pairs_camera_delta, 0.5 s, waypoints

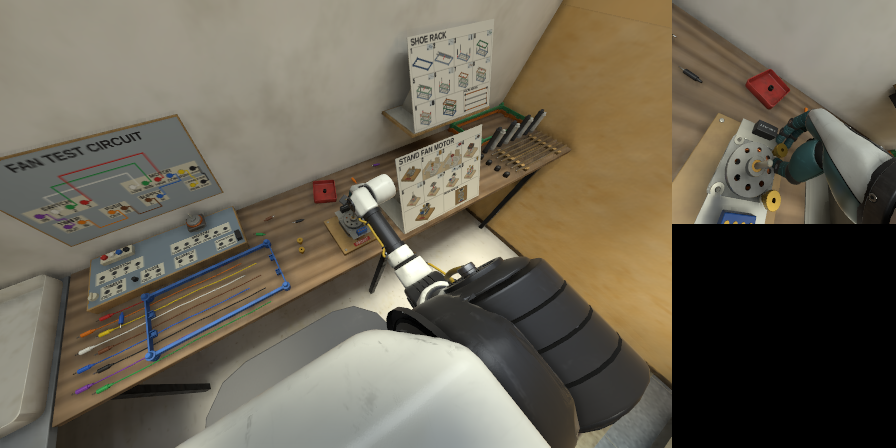R 78 -62 851, 1 58 82, -33 -77 55, 22, tips 15 28 124, 24 66 125, 7 65 125, -10 40 60, -21 40 55. Base. Head -29 55. Camera 1553, 0 -57 -82

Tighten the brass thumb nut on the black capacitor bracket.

position x=+0 y=+0 z=+0 rotation rx=-0.1 ry=+0.9 rz=+1.7 grip=-17 thumb thumb_x=+2 thumb_y=+17 thumb_z=-5 index index_x=-2 index_y=-9 index_z=-2 middle middle_x=-1 middle_y=-9 middle_z=-2 ring ring_x=+0 ring_y=+0 ring_z=+4 little little_x=+0 little_y=-1 little_z=+4 | base forward=+0 left=+0 turn_left=+0.0 | head pan=-0.2 tilt=+0.0
